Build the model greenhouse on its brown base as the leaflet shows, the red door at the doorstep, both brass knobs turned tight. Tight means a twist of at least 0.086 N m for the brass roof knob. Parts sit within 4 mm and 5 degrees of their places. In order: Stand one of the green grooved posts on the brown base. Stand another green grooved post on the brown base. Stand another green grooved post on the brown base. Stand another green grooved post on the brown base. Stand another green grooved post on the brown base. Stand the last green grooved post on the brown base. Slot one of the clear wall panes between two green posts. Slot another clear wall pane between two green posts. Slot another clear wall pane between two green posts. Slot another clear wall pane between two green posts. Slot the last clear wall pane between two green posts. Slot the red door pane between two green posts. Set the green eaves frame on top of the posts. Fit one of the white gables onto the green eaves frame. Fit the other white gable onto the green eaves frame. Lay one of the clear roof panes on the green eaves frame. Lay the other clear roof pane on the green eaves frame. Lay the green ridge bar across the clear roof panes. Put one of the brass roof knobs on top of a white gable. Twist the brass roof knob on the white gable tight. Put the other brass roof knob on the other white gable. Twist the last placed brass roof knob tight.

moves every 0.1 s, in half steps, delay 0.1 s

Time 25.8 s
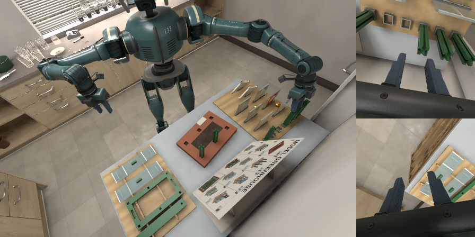C554 R393640367500600499600500491041e332603409 L616669372512598482582500558033e579612451

hold
L500504500
hold
L500500500
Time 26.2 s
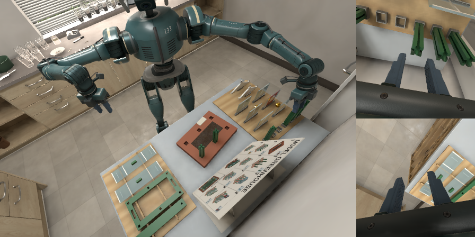C554 R392640367500600499600500491041e332603409 L618672372513597482582500557033e579614450

L500506500
L498520500
L498536500500498500500
L500544498
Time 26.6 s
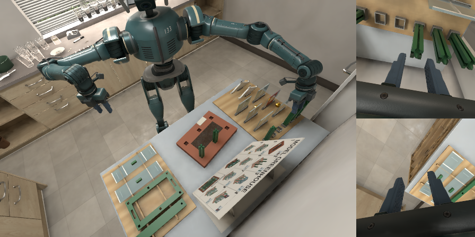C554 R392640367500600499600500491041e332603409 L618675373513597482582500557033e579614451

L500548498
L500548500
L500542502
L500530500
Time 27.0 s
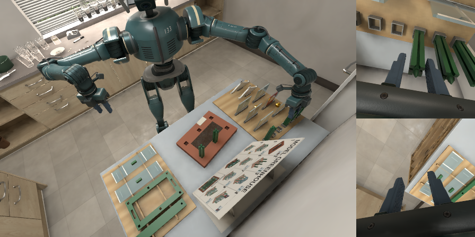C554 R392640367500600499600500491041e332603409 L618685372513597482582500558033e578618449

L500520500500500500466
L500510500
L500504500
hold
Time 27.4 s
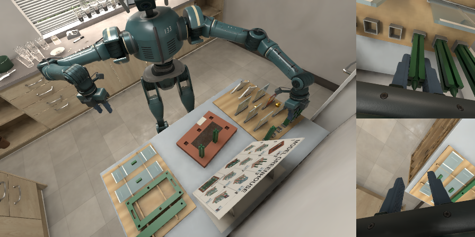C554 R392640367500600499600500491041e332603409 L618688372513597482582500558020e577621448

hold
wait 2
L500482500
L500460500
L496432500
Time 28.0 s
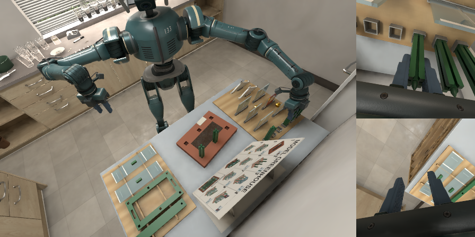C554 R393640367500600499600500491041e332603409 L618686372513598482582500558019e578619449

L490414501e511460515
L478406500500498500500e512458517
L464408499e510464519
L444418499502496500500e510470519
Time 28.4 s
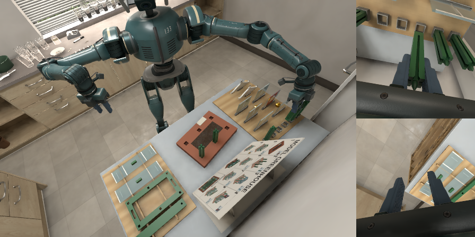C554 R393640367500600499600500491041e332603409 L614668372513597482581500558019e580611453

L426428499500494500500e508472517
L405446499500494500500
L393464498500494502500
L385482496500492502500
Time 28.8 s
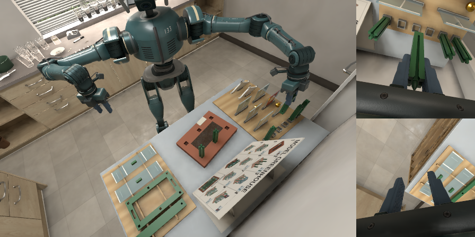C554 R392640367500600499600500491041e332603409 L597655372515597482579499561019e581607457

L379496497500492502500
L375504497502492500500e495498484
L377508497502492500500e489496473
L377516497500492502500e487496467
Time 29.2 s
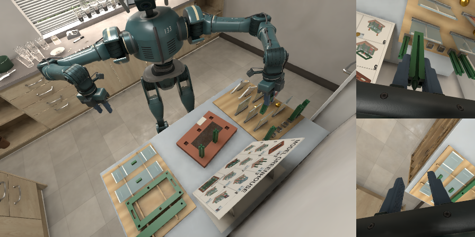C554 R393639367500600499600500491041e332603409 L573653372516597483575499566019e580607453

L385526498500492502500
L393536498500492502500
L405550499500494500500
L428564499500494500500
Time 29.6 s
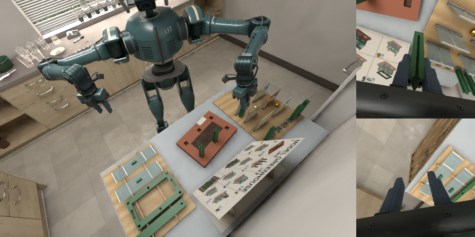C554 R392640367500600499600500491041e332603409 L549660372516597484571500570019e577609445

L450568499
L474556498
L490540499
L498522500
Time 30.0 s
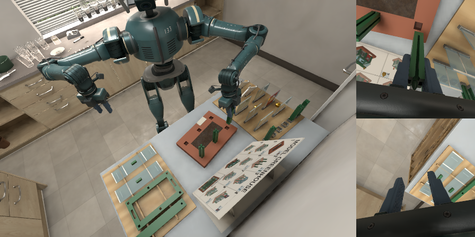C554 R393640367500600499600500491041e332603409 L540671372516597485570500572019e574613441

hold
hold
hold
L500516500
L500532502
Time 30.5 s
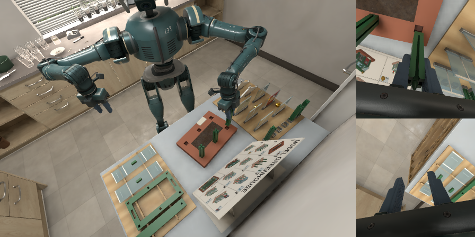C554 R393640367500600499600500491041e332603409 L540674372516597484570500571019e574615441

L498540502
L500538500500500502500e498508498
L500534500
L500528500
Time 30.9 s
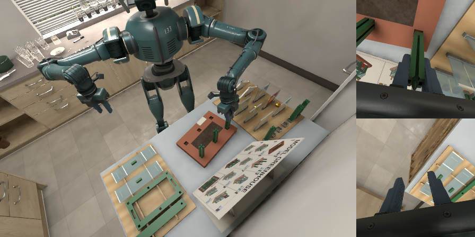C554 R393640367500600499600500491041e332603409 L539681372515598485570500571019e574617441

L500524500
L500520500
L500512500
hold
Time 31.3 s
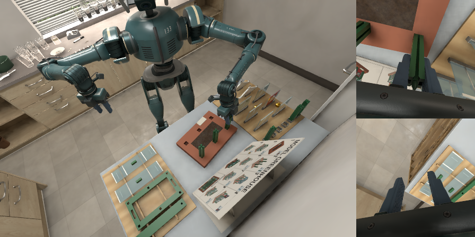C554 R392640367500600499600500491041e332603409 L540687372515598485570500571019e573619441

hold
L500502502500500500514
hold
hold
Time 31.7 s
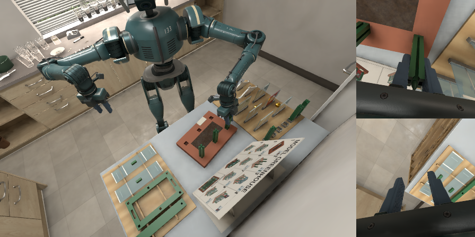C554 R392640367500600499600500491041e332603409 L540687372515598485570500571029e574619441

hold
hold
hold
L500490498
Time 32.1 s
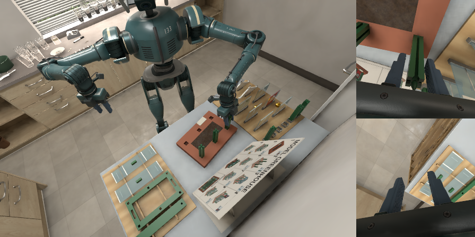C554 R392640367500600499600500491041e332603409 L540687372515598485570500571033e574619441

L500470498
L500446500
L500430500
L506432497
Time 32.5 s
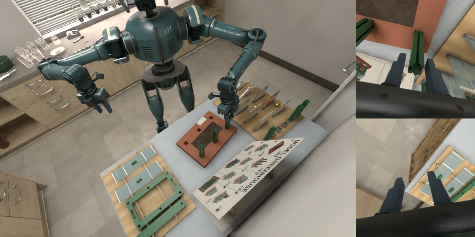C554 R392640367500600499600500491041e332603409 L540677372515598484570501571033e574616442

L513448493500502500500
L537466485500504500500
L566482472500508500500e507486511
L591492462500510500500e505492508
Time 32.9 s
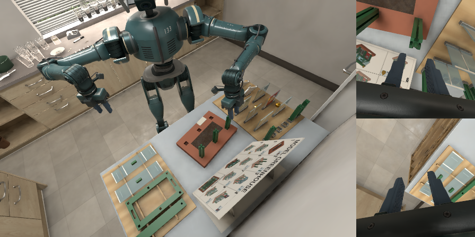C554 R392640367500600499600500491041e332603409 L547669369515598484572500569033e575612443

L602498455500512500500e502494504
L608506454500512500500
L612508452500514498500
L604510454500512498500
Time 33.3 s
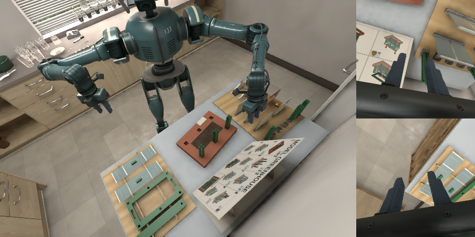C554 R392640367500600499600500491041e332604409 L569670359513598483578500563033e575612442

L595510459498510498500
L573510467498508498500
L550506477500508498500
L529504487
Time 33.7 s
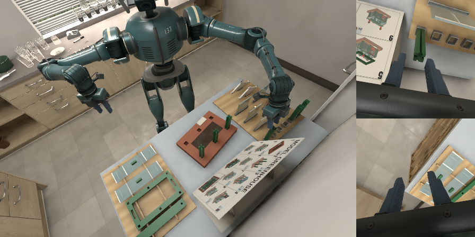C554 R393640367500600499600500491041e332604409 L586672352513598482582500557033e571614436

L512502495
hold
hold
hold
hold
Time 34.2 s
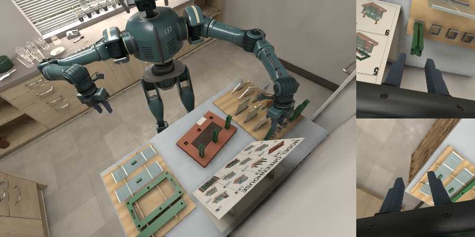C554 R392640367500600499600500491041e332604409 L587672351513597482582499557033e571614436

L500514500
L500528500
L498542500
L500546498
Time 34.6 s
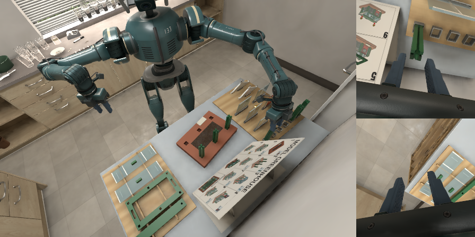C554 R393640367500600499600500491041e332604409 L587677351513597482582499557033e570616435

L500548500
L500546500e494516497
L500538500e494512497
L500526500498500500466e498508498
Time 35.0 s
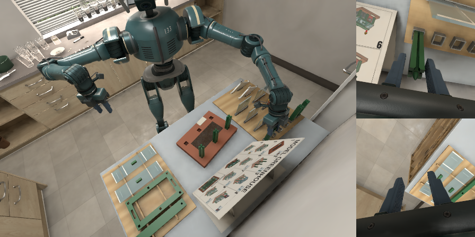C554 R393640367500600499600500491041e332603409 L587686351513598482582499557033e569619435

L500516500e500506502
L500506500500500500500
hold
hold
